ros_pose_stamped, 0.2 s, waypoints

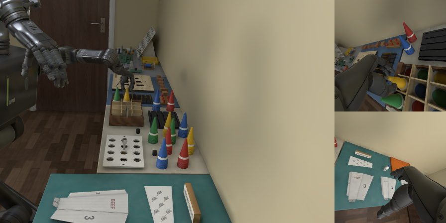R 400 -320 435, 0 0 -100, 99 -15 0, 96, tips 15 -12 123, 21 106 124, 4 106 125, -13 107 122, -28 104 102. L 371 551 129, 3 7 -100, -50 -86 -8, 26, tips 15 -26 124, 24 -67 126, 6 -68 125, -10 -40 64, -22 -40 58. Base. Camera 819 -1018 680, -12 92 -38, 98 17 10
right_pose: {position: {x: 0.3997, y: -0.3199, z: 0.4351}, orientation: {x: -0.758, y: -0.652, z: -0.001, w: 0.001}}
right_gripper: {position: 0.0960}
right_thumb: {thumb_x: 0.0150, thumb_y: -0.0120, thumb_z: 0.1231}
right_index: {index_x: 0.0211, index_y: 0.1056, index_z: 0.1242}
right_middle: {middle_x: 0.0039, middle_y: 0.1063, middle_z: 0.1253}
right_ring: {ring_x: -0.0125, ring_y: 0.1067, ring_z: 0.1216}
right_little: {little_x: -0.0281, little_y: 0.1044, little_z: 0.1022}
left_pose: {position: {x: 0.3705, y: 0.5511, z: 0.1288}, orientation: {x: -0.965, y: 0.260, z: -0.006, w: 0.038}}
left_gripper: {position: 0.0262}
left_thumb: {thumb_x: 0.0146, thumb_y: -0.0262, thumb_z: 0.1243}
left_index: {index_x: 0.0240, index_y: -0.0672, index_z: 0.1259}
left_middle: {middle_x: 0.0063, middle_y: -0.0676, middle_z: 0.1250}
left_ring: {ring_x: -0.0101, ring_y: -0.0396, ring_z: 0.0636}
left_little: {little_x: -0.0215, little_y: -0.0395, little_z: 0.0578}
base: {forward: 0.0000, left: 0.0000, turn_left: 0.000}

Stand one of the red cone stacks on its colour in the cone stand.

right_pose: {position: {x: 0.3994, y: -0.3201, z: 0.4352}, orientation: {x: -0.758, y: -0.652, z: -0.001, w: 0.001}}
left_pose: {position: {x: 0.3799, y: 0.5565, z: 0.1666}, orientation: {x: -0.964, y: 0.262, z: -0.006, w: 0.038}}
left_thumb: {thumb_x: 0.0146, thumb_y: -0.0264, thumb_z: 0.1243}
left_index: {index_x: 0.0240, index_y: -0.0673, index_z: 0.1259}
left_middle: {middle_x: 0.0063, middle_y: -0.0677, middle_z: 0.1248}
left_ring: {ring_x: -0.0102, ring_y: -0.0401, ring_z: 0.0654}
left_little: {little_x: -0.0216, little_y: -0.0395, little_z: 0.0592}
